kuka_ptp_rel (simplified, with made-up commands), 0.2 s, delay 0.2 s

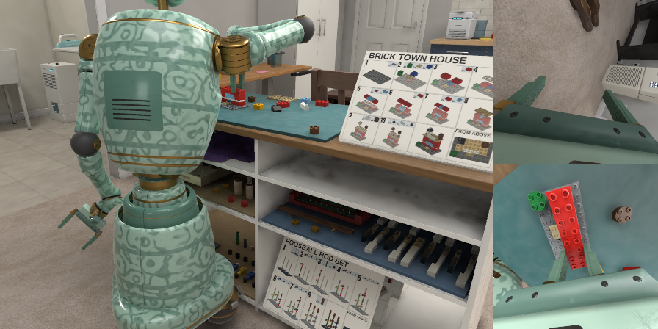R joints 124 41 -103 118 130 -99 54, 478 -157 864, 1 0 -100, 78 -62 1, 30. L joints -15 0 3 63 114 81 17, 18 392 362, -43 63 -64, -4 70 72, 110. Torso joints 162. Base. Camera -1089 -561 1148, 91 21 -36, 22 -97 -1

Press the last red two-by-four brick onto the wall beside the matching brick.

R: GRIP(43.3)
